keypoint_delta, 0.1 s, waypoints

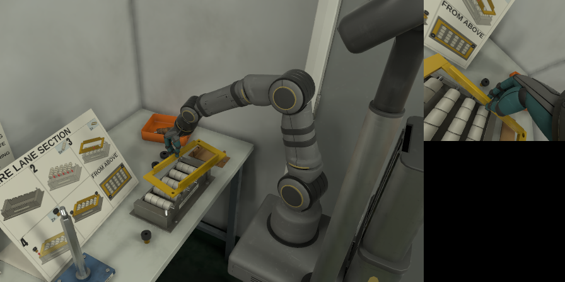R -103 704 910, 11 99 -8, -73 14 67, 2, tips 12 32 104, 21 46 105, 6 47 105. Base. Camera 1582, 2 58 82, 100 -3 0

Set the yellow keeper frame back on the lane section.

R461502462506499507508498495t507541472i495479489m498481488 B501500500
